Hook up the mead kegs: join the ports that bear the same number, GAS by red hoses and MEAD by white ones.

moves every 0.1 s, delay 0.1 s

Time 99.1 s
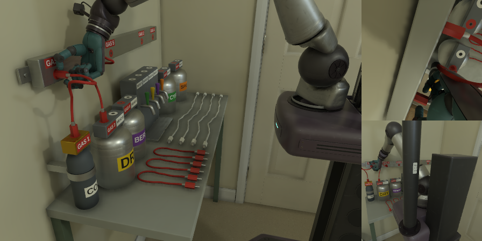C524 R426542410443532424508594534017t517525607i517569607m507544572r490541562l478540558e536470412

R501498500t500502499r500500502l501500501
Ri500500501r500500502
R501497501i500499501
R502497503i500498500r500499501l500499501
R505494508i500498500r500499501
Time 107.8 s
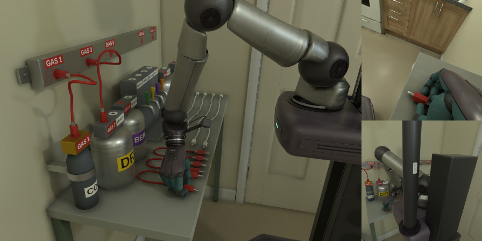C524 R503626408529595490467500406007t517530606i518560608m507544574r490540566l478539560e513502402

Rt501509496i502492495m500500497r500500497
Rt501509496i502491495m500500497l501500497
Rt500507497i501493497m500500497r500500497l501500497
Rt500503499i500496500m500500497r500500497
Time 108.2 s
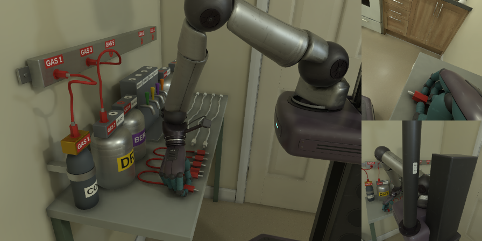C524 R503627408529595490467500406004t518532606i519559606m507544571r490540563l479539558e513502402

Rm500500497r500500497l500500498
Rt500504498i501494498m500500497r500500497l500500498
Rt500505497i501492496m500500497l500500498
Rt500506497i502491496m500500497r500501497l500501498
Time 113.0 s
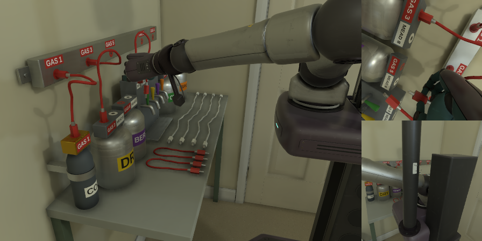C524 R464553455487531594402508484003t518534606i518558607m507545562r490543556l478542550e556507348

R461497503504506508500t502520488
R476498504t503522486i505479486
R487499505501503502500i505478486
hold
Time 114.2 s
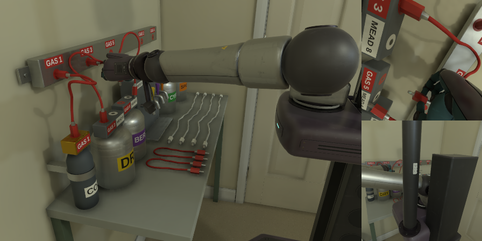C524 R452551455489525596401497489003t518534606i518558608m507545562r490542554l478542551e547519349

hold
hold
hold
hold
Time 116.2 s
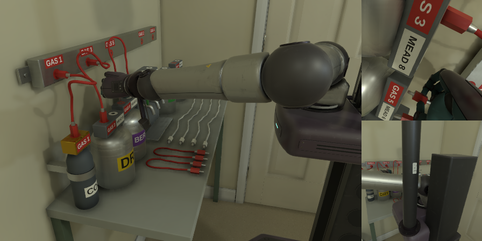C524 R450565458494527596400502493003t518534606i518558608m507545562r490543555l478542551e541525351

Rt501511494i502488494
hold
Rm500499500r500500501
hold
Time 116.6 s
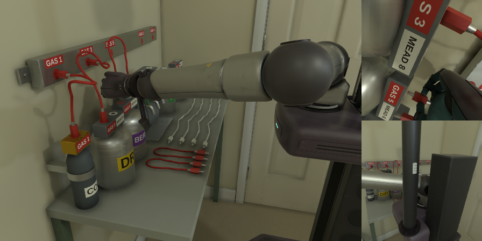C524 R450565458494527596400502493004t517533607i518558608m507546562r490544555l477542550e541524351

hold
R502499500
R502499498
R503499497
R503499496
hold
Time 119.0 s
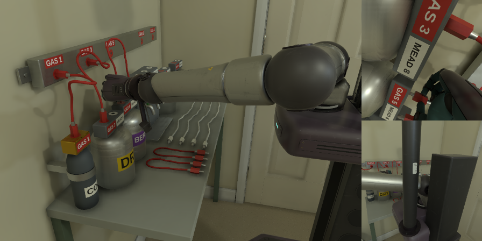C524 R451567456494527596400502494003t517533607i518558608m507545563r490544556l478542551e542526350

R503502500t505528480i506474480
R504503500501500501500
R505505499501500502500
R506507499
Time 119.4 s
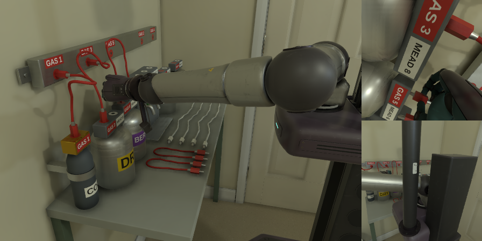C524 R451567456494527596400502494002t517534606i518558608m507545563r490544556l478542551e542526350

R507509500
R508510500500501501500
R507511500
R506512500t504526482i507472479
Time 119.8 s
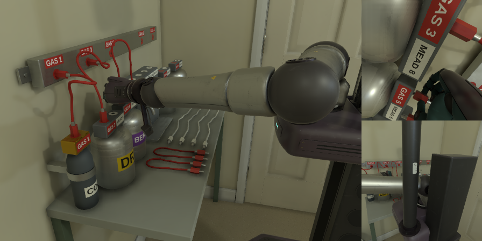C524 R452568456494526596400499494002t518536605i518560608m507545563r490544556l478542551e544530349

hold
hold
hold
hold
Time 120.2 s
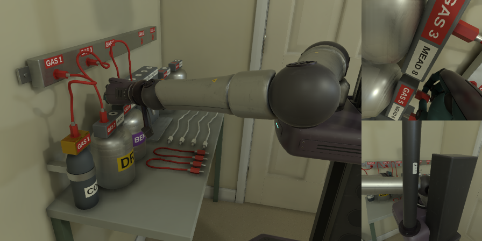C524 R453569456495526596400499495000t516539604i518562609m507545563r490544556l478542551e544532349

hold
R503510501
R503511502
R503512502
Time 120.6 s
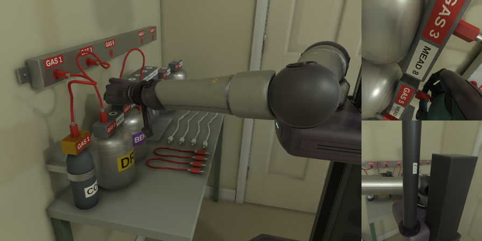C524 R453569456495526596400499495000t515539604i518563609m507545563r490544556l478542551e544532349

R503511502
Rt506521486i508468477
hold
hold
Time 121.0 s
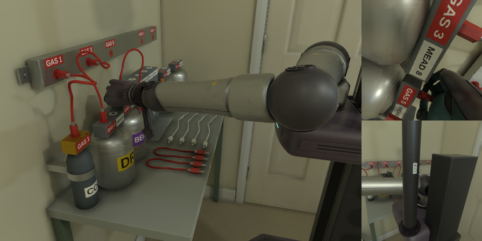C524 R453570456495526596400499495000t515540603i517563609m507545563r490544556l478542551e544533349

R501507500
R500505499t506518489i507470480
R498503499t505514493i506474484m500501499r500500499l500500499
R497502498t504510496i504477488m500501498r500501498
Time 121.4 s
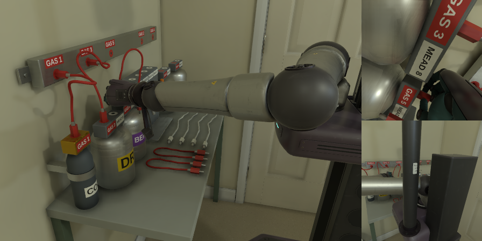C524 R453570456495526596400499495000t515539603i517563609m507545563r490544556l478542551e544533349

Rt504506497i504482491
R498502499t503504499i502487494r500500499
Rt503504499i502490495m500500501
R499501500t503503500i502492496r500499501
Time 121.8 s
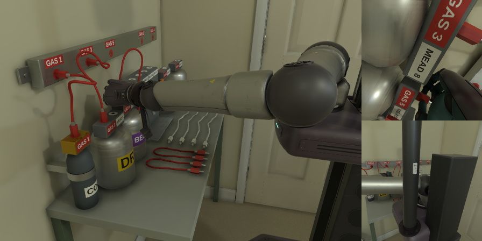C524 R452570456495526596400500495003t516535604i518560610m507546561r490544555l478542550e543532349

R499500500t502503500m500499502l501500501
R499499500t502502500i501493497m500499502r500499502l501499502
Rm500499503r500499502l501499502
Ri501494497r500499502l501499502
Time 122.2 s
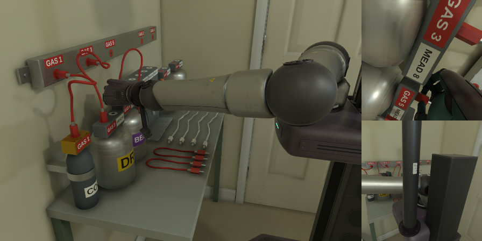C524 R452570456495526596400500495004t516534606i518560610m507545563r490543556l478542551e543531349

Rt501502500i501495497m500499503r500499502l501499502
Rm500499503r500499503l500499503
Rm500499503r500499503
R500501501t501501500m500500503r500499503l500500502
Rm500500503l501500502
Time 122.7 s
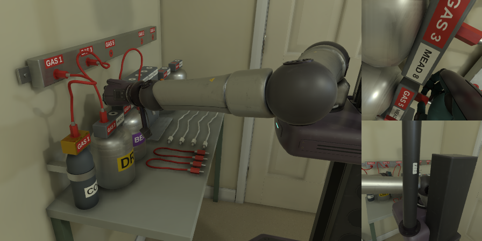C524 R452570456495526596400500495003t516533606i518560610m507543567r490541560l478540555e543531349

Ri501496497r500500502
Rm500500502l501499502
Rr500500501
Ri501496498
Rt500501500i500499500m500500499l500501499
Rt500499500i500501500r500500499
Rt500496501i499503499
R500500501t500494501i499505499
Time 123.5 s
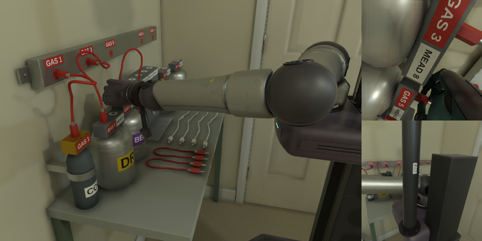C524 R452570456495526596400500495004t516533606i518561611m507543570r490541563l479540557e543531349

Rt500491501i499508498m500500502r500500502l500500501
Rt501493500i500505498m500500503l500500502
Rt501499500l500499502
Rt501502500m499500503r500500502
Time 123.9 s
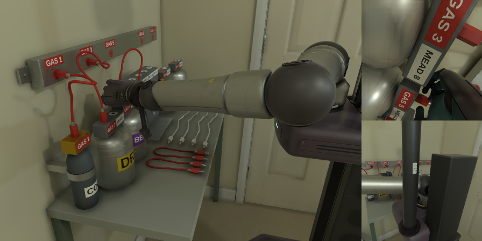C524 R451570456495526596400500494017t516524607i517568608m507543572r490541564l479540557e543531349

R502499501l500500501
Ri500499500m499501503l500500501
R502498500t500501500m500501502
R502498497
R504496490500499500500
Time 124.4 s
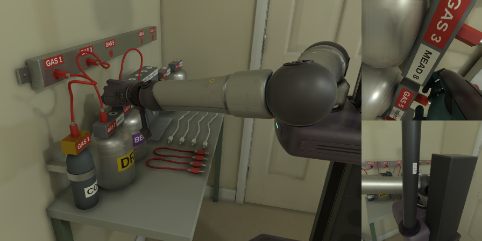C524 R451570456495526596400500494015t517526607i517568608m506544574r490541566l478539559e543531349

R506493482500499499500
R512489478498496496500m500500499
R518485479497494492500
R525482485494490487500
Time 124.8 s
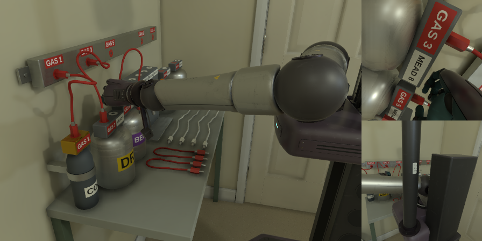C524 R453568451494526596400501493014t517526607i517567608m506544575r490541566l478539559e546528348

R531480491493488484500
R535480495492486482500
R535481497491484483500
R531485500490483486500e521428531
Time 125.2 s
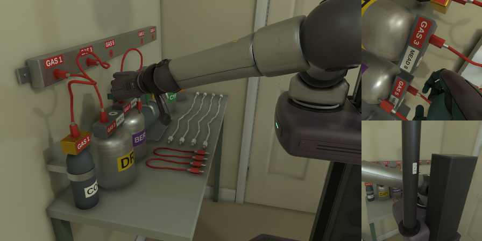C524 R460563447487534593403515481014t517526607i517567608m506544574r490541566l478539559e553506349

R526489503489481490500e515449527
R521494506487480495500e505470519
R517498508486479499500
R515501510486479502500
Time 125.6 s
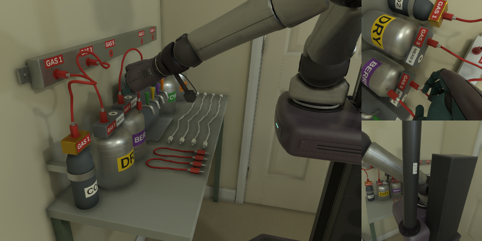C524 R468560446475546585411523461014t517526607i517567608m506544574r490541566l478539559e559488358

R512505511487480505500
R510510512489480510500
R507516513492481514500
R505521515495483517500
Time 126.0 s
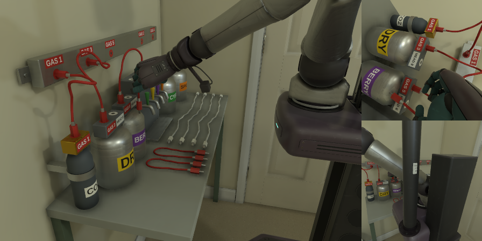C524 R471561449456556570421513440014t517526607i517567608m506544574r490541566l478539559e552486363

R504523516496484519500
R504520515497487517500
R504516512498490514500
R503509507
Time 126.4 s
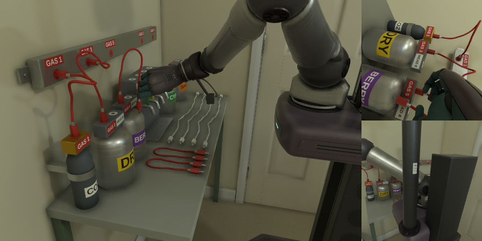C524 R472568452435549558432497427014t517526607i517567608m506544574r490541566l478539559e534496370

hold
hold
R502500501
hold
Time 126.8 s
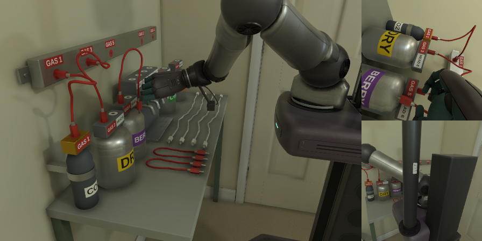C524 R472570454429544554436492423014t517526607i517567608m506544574r490541566l478539559e527500375

hold
R496505504t500497500i499503500
R491511508499500501500
R485516512e482519511
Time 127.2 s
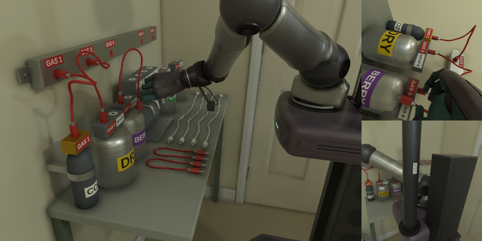C524 R471571454429544554436491423016t517525607i517569608m506544574r490541566l478539559e527500375

R483518514
R483516514
R484513512
R488509510
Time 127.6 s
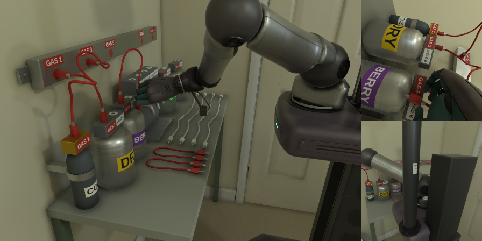C524 R466576458428544554437490423018t517524607i517570608m506544574r490541566l478539559e521506379

R491506508
R495503505
hold
hold
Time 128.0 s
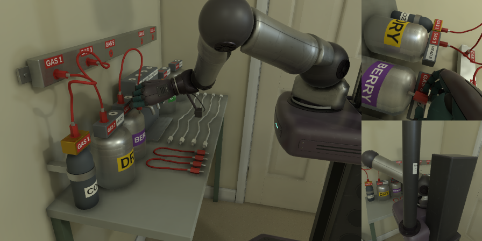C524 R463578461428544554437490423018t517524607i517570608m506544574r490541566l478539559e519508382

hold
Rt501505500i501495500
hold
Rt500504500i500495500
R501500501500501500500i500495500
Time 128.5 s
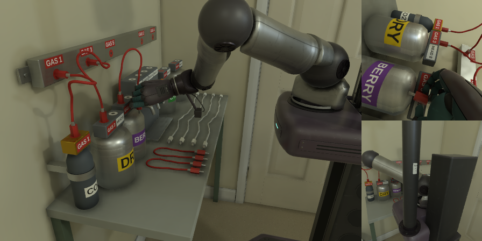C524 R463578461428544554437490423013t518527607i518567608m506544574r490541566l478539559e519509382

Rt500501500i501495500
Rt500502500i501495500
Rt500503500i500495500
R501499500t500504500i500495500
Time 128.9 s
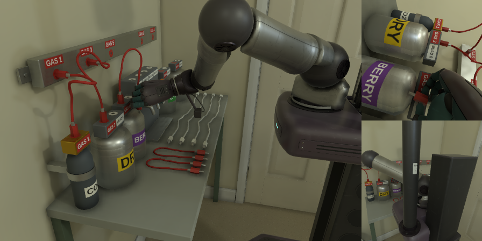C524 R463579461429544554436491424008t517529607i518561608m506544574r490541566l478539559e519509382

R501498500t500502500i500499500
R503495499t501503498i501496497m500500499r500500499l501500499
R506488498t501507496i502492495m500500497r500500497l501500497
R508481496t501510495i502489494
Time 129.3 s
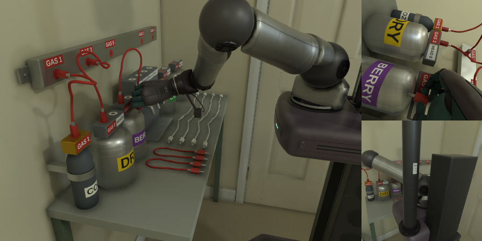C524 R463578461429544554436491424005t517531607i518559608m506544574r490541566l479539559e519508381

R509478495m500500497r500500497l501500497
R508480495t501510495i502489494m500500497r500500497
R506486497m500500497l500500498
R504492499m500500497r500500497l500500498
